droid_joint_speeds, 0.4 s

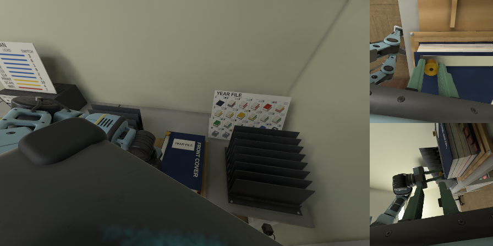R joints -11 24 -26 117 102 -40 -5, 247 -14 146, 29 96 -2, 1 -3 -100, 28. L joints 71 71 -96 136 57 -73 168, 257 285 116, 1 -2 -100, 99 13 1, 23. Torso joints 504. Base. Head 30 45. Camera 102 41 681, 61 35 -71, 50 -87 0

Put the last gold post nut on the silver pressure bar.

[0.00, 0.00, 0.00, 0.00, 0.00, 0.00, 0.00, 0.74, 0.00, -0.01, -0.02, -0.01, -0.02, 0.01, -0.25, 1.00, 0.000, 0.000, 0.000, 0.000, 0.00, 0.00]
